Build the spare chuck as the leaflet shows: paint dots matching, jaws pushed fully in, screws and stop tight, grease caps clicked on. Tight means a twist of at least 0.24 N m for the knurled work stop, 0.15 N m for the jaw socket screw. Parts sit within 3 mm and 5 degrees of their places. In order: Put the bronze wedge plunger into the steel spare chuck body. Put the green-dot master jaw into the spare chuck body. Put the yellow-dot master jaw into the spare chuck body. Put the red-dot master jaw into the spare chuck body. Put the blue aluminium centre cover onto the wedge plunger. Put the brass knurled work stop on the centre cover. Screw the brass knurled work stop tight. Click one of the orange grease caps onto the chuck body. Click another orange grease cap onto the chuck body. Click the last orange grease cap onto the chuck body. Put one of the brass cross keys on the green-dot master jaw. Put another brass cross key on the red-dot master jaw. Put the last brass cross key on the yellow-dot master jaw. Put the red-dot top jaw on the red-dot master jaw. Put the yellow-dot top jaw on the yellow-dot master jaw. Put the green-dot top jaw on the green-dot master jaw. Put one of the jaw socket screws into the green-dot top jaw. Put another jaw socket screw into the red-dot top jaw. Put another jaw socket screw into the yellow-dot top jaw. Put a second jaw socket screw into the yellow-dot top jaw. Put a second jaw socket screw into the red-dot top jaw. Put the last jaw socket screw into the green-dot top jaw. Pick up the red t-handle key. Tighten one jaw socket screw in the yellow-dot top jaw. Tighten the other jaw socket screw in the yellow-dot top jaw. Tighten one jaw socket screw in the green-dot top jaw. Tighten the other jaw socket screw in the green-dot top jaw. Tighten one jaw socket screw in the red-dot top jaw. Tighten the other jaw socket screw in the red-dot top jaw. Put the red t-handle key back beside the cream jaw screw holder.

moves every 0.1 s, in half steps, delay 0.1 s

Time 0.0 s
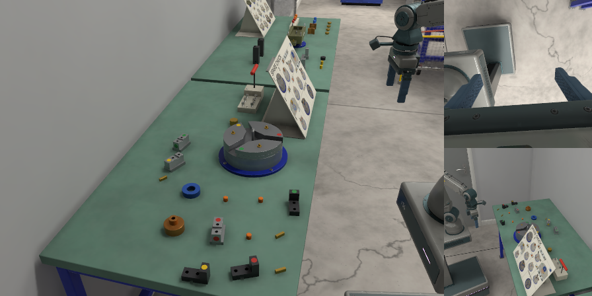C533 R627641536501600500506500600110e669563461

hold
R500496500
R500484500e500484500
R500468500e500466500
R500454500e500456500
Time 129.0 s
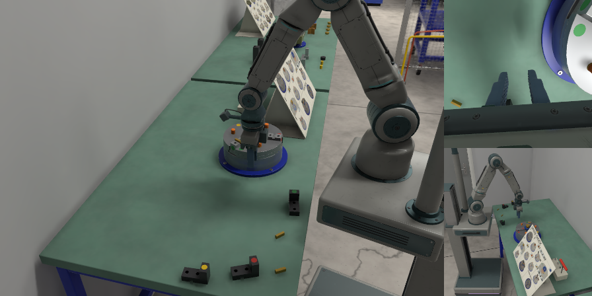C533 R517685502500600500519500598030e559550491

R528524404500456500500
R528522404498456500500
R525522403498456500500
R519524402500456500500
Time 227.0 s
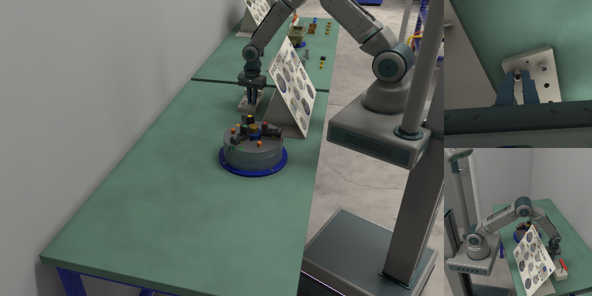C533 R523700641500600500412500548012e577574621

R500442494500502500500
R502424482500508500500
R503412470500512500500
R505406464500514498500
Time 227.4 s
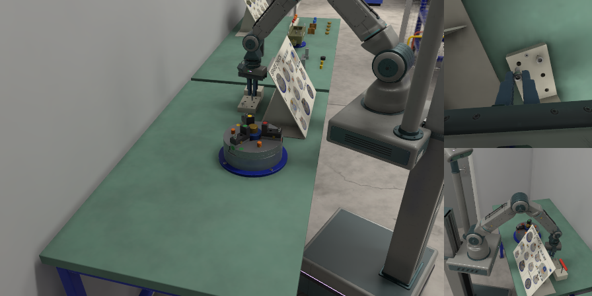C533 R523687639499600500413499550012e583567618

R504404462500516498500
R504404460498516500500
R505408454498518500500
R506414446500522500500
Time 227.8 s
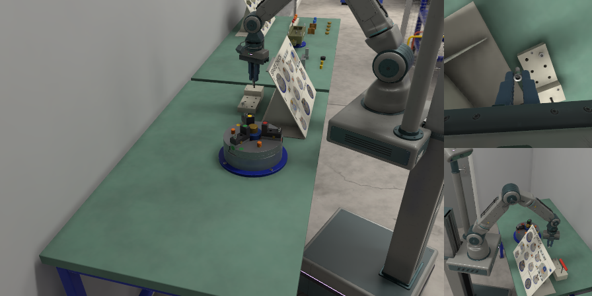C533 R524667631500600500420499560012e592556608

R506420437500526500500
R508426430498530500500
R508432426498532500500
R508434421500532500500
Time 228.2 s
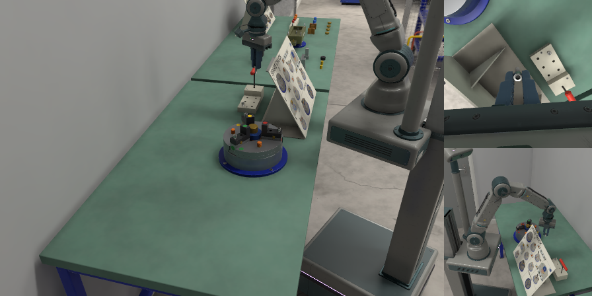C533 R526647615499600500435499576012e603546595

R509438418500534498500
R509440416499536498500
R510450414498536500500
R510462410500536500500
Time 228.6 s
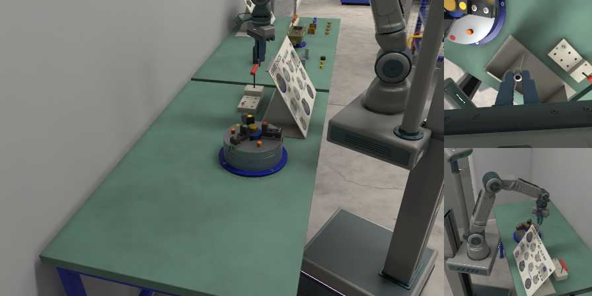C533 R528633597500600500457500590012e611542586

R510492412500536500500
R508536420500534500500
R507564425498532500500
R506572427498532500500
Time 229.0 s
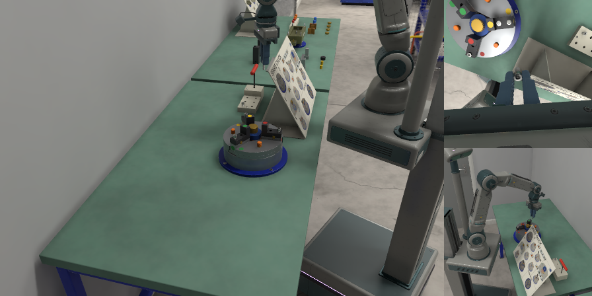C533 R530634581500600501479499598012e612542583

R507572425500532502500
R508570426500530502500
R508570426500530500500
R508570426500532500500
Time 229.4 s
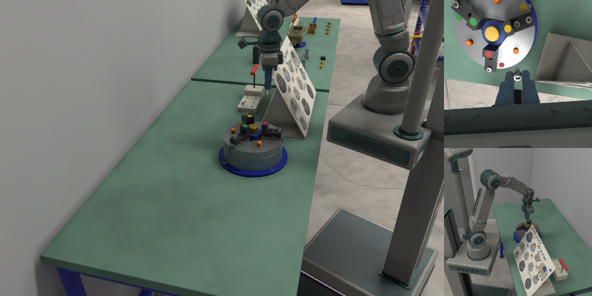C533 R533651563500600501506499600012e603545578

R507572434498528501500
R506570446498522501500
R504560466500514500500
R502542486500508500500
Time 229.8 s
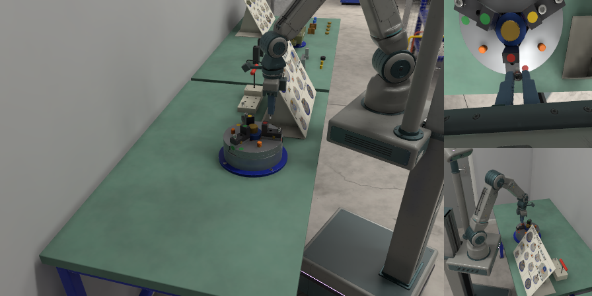C533 R534667549500600500525500597012e594549572

R501524496
R502508500
hold
hold
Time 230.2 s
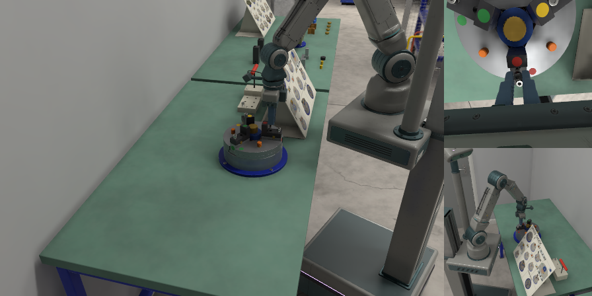C533 R534671548500600500527500596012e592550572

R500506502
R498512501
R498512501
R500510500
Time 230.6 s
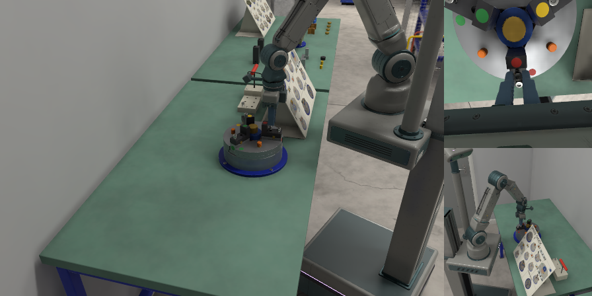C533 R534673548500600500527500596012e591551572

R502510500
R500510500
hold
hold
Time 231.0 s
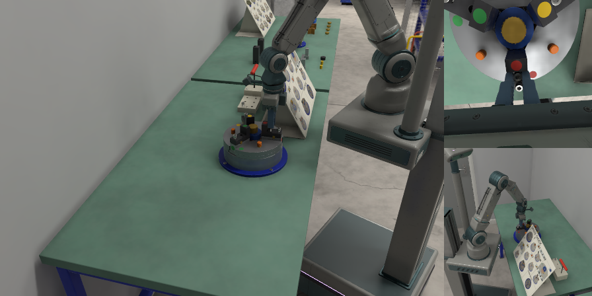C533 R534675548500600500527500596012e590552571

hold
R502506500
R502514500
R500516500
